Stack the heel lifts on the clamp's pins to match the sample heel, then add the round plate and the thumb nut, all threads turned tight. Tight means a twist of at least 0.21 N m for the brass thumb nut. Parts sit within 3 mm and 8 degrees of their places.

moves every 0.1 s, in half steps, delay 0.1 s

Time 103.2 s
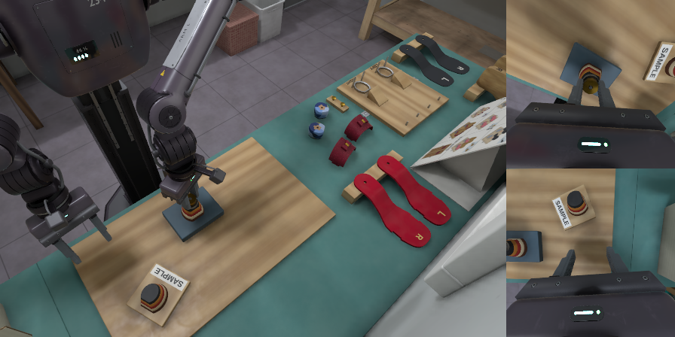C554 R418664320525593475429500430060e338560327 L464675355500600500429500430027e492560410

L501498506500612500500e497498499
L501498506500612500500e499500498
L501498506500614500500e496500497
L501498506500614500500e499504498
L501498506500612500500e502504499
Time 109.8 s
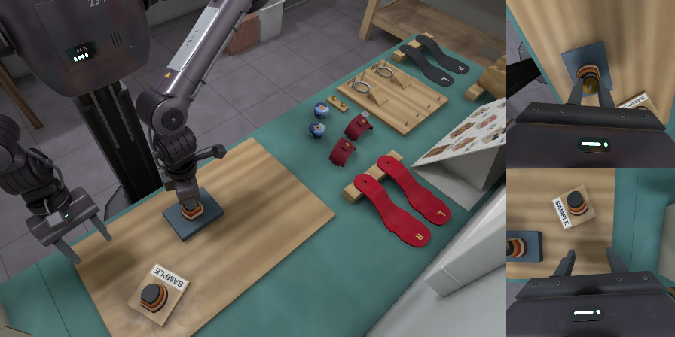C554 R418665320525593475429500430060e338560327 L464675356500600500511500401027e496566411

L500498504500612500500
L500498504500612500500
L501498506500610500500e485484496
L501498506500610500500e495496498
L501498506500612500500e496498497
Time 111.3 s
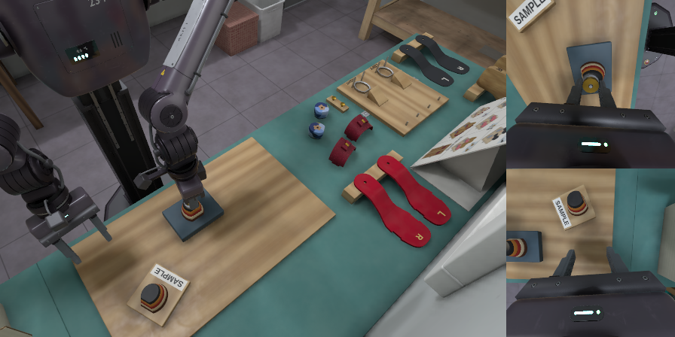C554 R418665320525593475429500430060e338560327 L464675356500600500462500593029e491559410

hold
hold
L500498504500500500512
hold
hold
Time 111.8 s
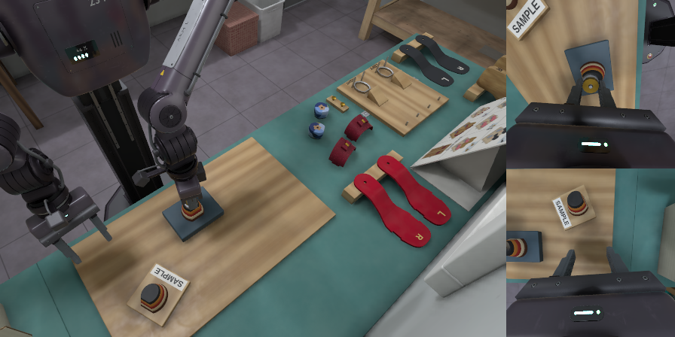C554 R418665320525593475429500430060e338560327 L464675356500600500463500593029e491560410

hold
hold
hold
hold
L499492503
L499480503
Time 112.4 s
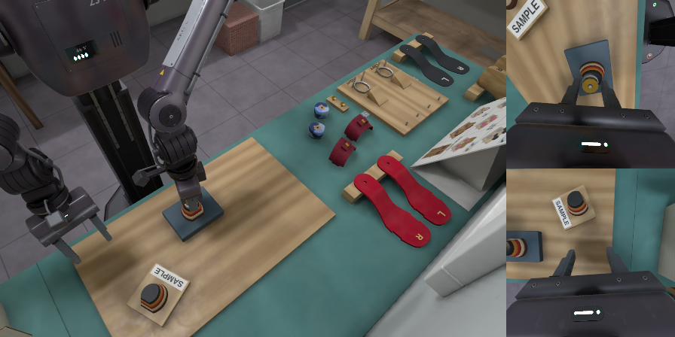C554 R418664320525593475429500430060e338560327 L464675356500600500463500593041e491559410

L502454504498496501500
L503430507499490503519
L506414513498474505500
L510414517494458507500
L517432523493442510500
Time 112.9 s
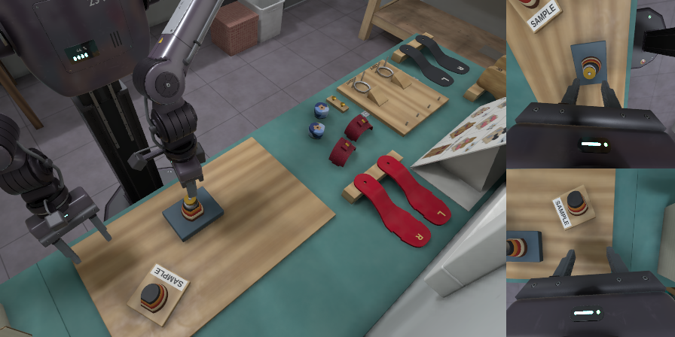C554 R418664320525593475429500430060e338560327 L465656358497600497446501584041e496551421

L522454527492432511500
L525476530489428510500e547508562
L527492529486426509500e543514559
L526498528486424507500
L526498528486426504500
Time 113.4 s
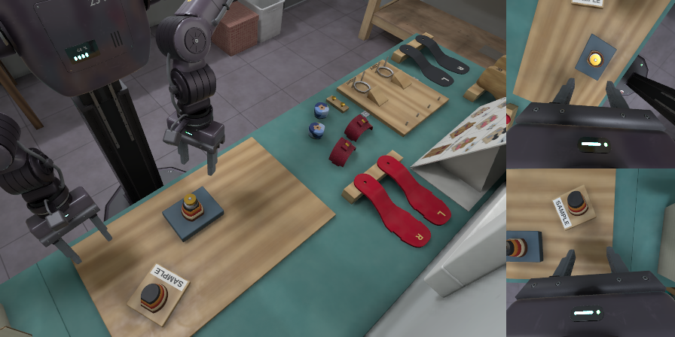C554 R418664320525593475429500430060e338560327 L472650365495598482405500531060e509553438

L528498531486426502500
L528500531485426501500
L529500528486430498500e508502523
L525498526488436497500e500496509
L517498518490450498500
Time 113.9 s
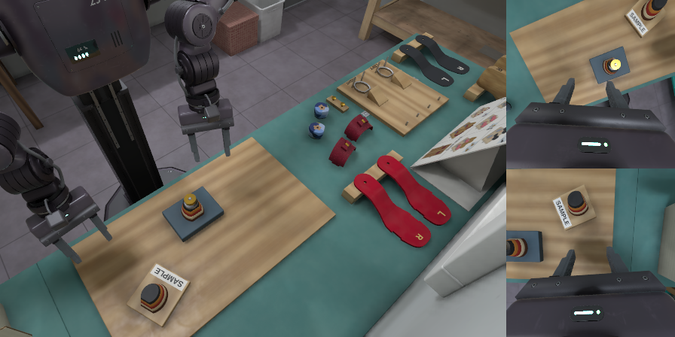C554 R418664320525593475429500430060e338560327 L480650372511595471406500465060e513555447

L510498513493468499500
L506498508496484497500
L502498504499494498500
hold
hold
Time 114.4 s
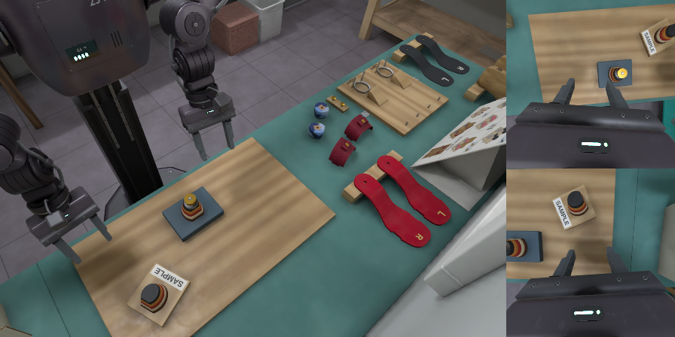C554 R418664320525593475429500430060e338560327 L481650373517594470413500451060e513555447

hold
hold
hold
hold
hold
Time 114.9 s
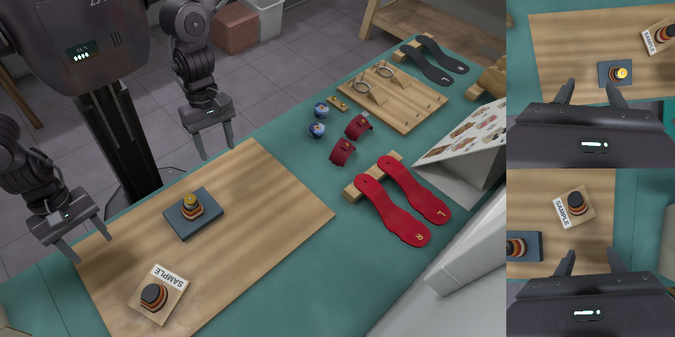C554 R418664320525593475429500430060e338560327 L481650373517594470413500451060e513555446

hold
hold
hold
hold
hold
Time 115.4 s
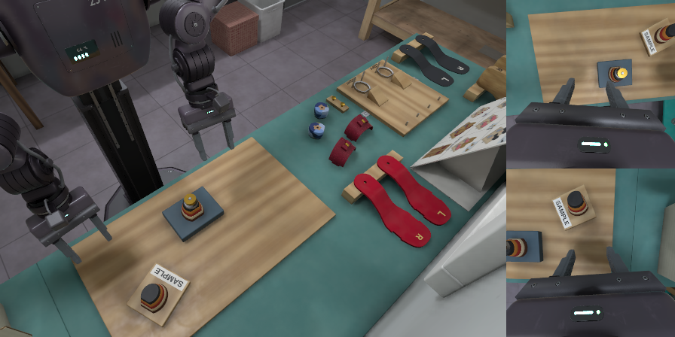C554 R418664320525593475429500430060e338560327 L481650373517594470413500451060e513555446

done
